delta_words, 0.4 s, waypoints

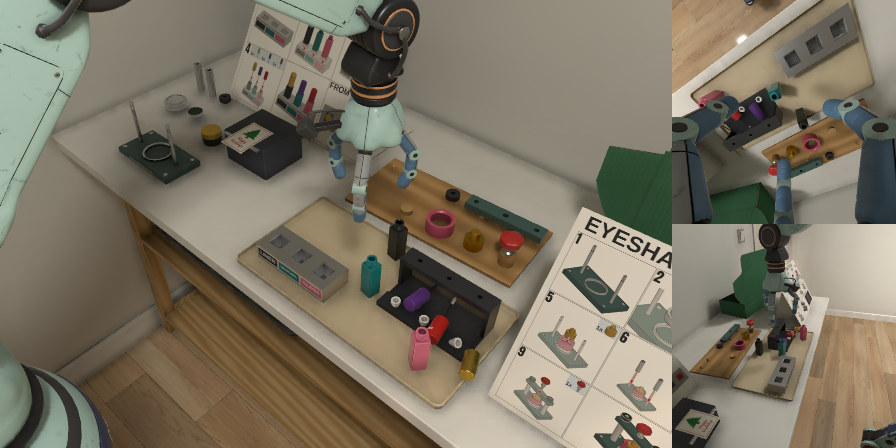R 48 548 673, -1 100 -1, 23 1 97, 96, tips 0 -60 147, 47 27 147, -47 27 147. Base. Camera 766, 0 68 73, 100 0 0

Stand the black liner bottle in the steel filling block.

R right 53 down 75 away 56 cw 36 close 32t500513500i483490500m516491500 B500500500
